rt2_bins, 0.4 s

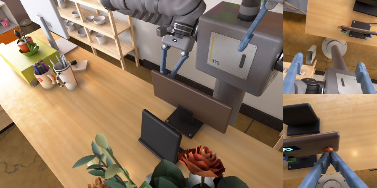R 380 -90 1203, 57 4 -82, 7 -100 0, 0. L 308 185 1386, 0 -1 -100, 8 -100 1, 124. Camera 759 271 1689, -41 -56 -72, -71 69 -13

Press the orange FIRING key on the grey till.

0 108 126 129 128 128 129 173 128 128 128 128 128 128 0
